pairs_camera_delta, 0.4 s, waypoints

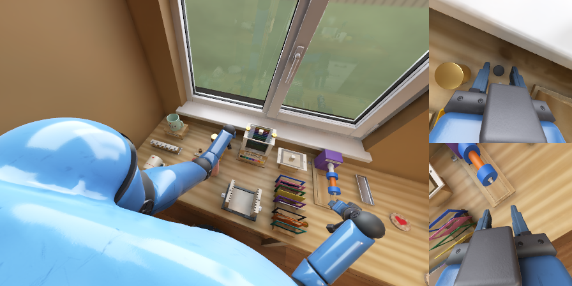R 562 297 653, 37 19 91, 68 61 -40, 45. L 97 -49 1041, 7 8 99, 99 11 -8, 46. Base. Camera 842, 0 -61 -80

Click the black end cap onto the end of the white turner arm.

R: position x=+0 y=+0 z=+0 | L: position x=+0 y=+11 z=+19 rotation rx=+0.1 ry=+0.1 rz=+0.0 | base forward=+0 left=+0 turn_left=+0.0
